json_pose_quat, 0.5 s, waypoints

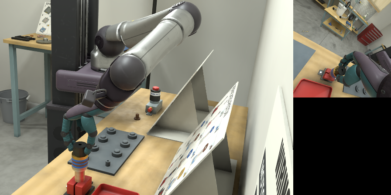R 117 -498 135, 0 -1 -100, -95 31 -1, 27, tips 15 23 124, 24 64 125, 6 66 125, -10 43 55, -22 41 51. Base. Camera 355 -1195 536, -11 93 -34, 99 15 8
{"arm": {"position": [0.117, -0.498, 0.135], "rotation": [0.002, 0.589, -0.808, 0.005], "gripper": 0.027, "thumb": [0.015, 0.023, 0.124], "index": [0.024, 0.064, 0.125], "middle": [0.006, 0.066, 0.125], "ring": [-0.010, 0.043, 0.055], "little": [-0.022, 0.041, 0.051]}, "base": [0.000, 0.000, 0.000]}

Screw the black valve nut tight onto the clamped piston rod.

{"arm": {"position": [0.117, -0.495, 0.135], "rotation": [0.001, 0.158, -0.987, 0.002], "gripper": 0.012, "thumb": [0.017, 0.042, 0.120], "index": [0.022, 0.056, 0.122], "middle": [0.006, 0.055, 0.121], "little": [-0.021, 0.041, 0.052]}}
